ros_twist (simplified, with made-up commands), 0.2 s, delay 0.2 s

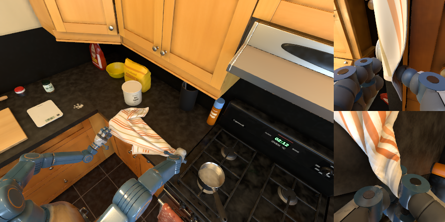R 751 -96 957, 68 18 -71, 69 18 71, 0, tips 0 4 110, 23 -1 115, -20 -4 113. L 558 411 882, 93 6 36, 36 2 -93, 18, tips 0 21 116, 15 -20 117, -15 -20 118. Camera 296 -293 1870, 53 41 -74, 67 -74 8

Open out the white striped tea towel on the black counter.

right_twist: {linear: {x: 0.000, y: 0.000, z: 0.000}, angular: {x: 0.00, y: 0.00, z: 0.00}}
right_gripper: {position: 0.000}
right_thumb: {thumb_x: 0.000, thumb_y: 0.000, thumb_z: 0.000}
right_index: {index_x: 0.000, index_y: 0.000, index_z: 0.000}
right_middle: {middle_x: 0.000, middle_y: 0.000, middle_z: 0.000}
left_twist: {linear: {x: -0.011, y: -0.002, z: 0.003}, angular: {x: -0.01, y: 0.04, z: -0.01}}
left_gripper: {position: 0.018}
left_thumb: {thumb_x: 0.000, thumb_y: 0.000, thumb_z: 0.000}
left_index: {index_x: 0.000, index_y: 0.000, index_z: 0.000}
left_middle: {middle_x: 0.000, middle_y: 0.000, middle_z: 0.000}
